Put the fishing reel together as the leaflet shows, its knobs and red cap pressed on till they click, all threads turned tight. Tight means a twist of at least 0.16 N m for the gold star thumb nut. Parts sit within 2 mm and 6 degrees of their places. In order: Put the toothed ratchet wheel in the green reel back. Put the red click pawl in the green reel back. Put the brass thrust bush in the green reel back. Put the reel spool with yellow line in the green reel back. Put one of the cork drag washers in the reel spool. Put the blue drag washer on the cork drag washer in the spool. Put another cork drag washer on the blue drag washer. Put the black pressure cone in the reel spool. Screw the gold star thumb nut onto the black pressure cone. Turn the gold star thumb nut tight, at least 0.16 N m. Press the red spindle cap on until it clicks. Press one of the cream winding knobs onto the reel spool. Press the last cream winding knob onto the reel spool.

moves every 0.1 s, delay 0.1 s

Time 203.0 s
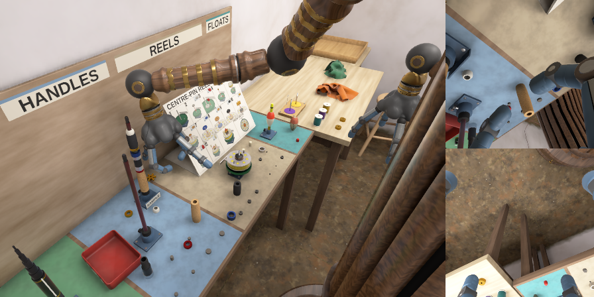C539 R639644441500600500405500531195t500390679i609500679m500609679r391500679e701589359 L460656421528595483551500586040t500530663i646500658m500470663r356500659e543569436

L501524499e496503496
L500530498
L500526498
L500517498
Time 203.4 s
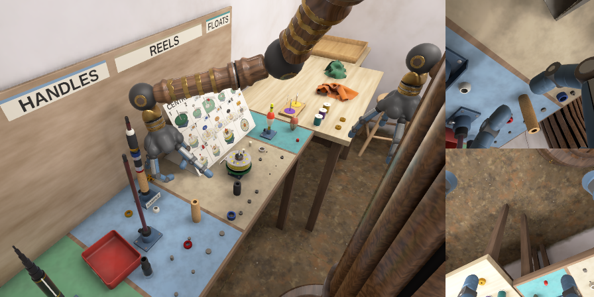C539 R639644441500600500405500531195t500390679i609500679m500609679r391500679e701589359 L461667420529594483551500586040t500530663i646500658m500470663r356500659e541571434

L500507499
L501501499
hold
hold
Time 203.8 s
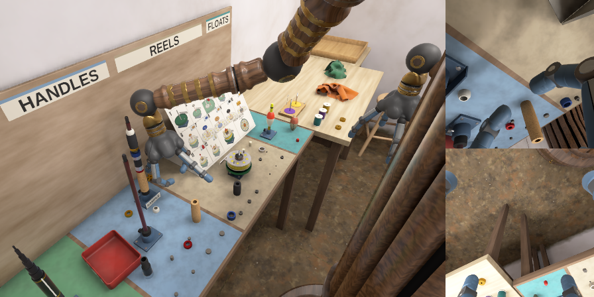C539 R639644441500600500405500531195t500390679i609500679m500609679r391500679e701589359 L460671420528595483551500586040t500530663i646500658m500470663r356500659e540573433

L500492499
L500483499
L501474499
L501469498
